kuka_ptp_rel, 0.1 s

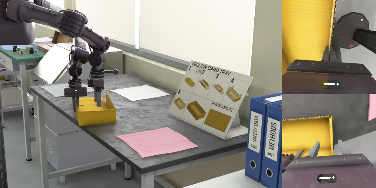R joints 80 37 -109 100 -67 -12 -33, 426 -148 911, -1 1 -100, 9 -100 -1, 64. L joints 68 12 -115 93 -61 -23 85, 321 12 825, 0 0 -100, -100 -8 0, 2. Torso joints 859. Base. Camera 342 -2146 1523, 14 95 -28, 99 -14 0

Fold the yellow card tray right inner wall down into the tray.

R: PTP_REL {A1 0.49, A2 -1.75, A3 -0.06, A4 -2.33, A5 -0.04, A6 1.32, A7 -3.64}
R: GRIP(100.7)
L: PTP_REL {A1 -0.75, A2 -0.68, A3 0.98, A4 -0.83, A5 -0.81, A6 -0.32, A7 3.05}
L: GRIP(0.0)
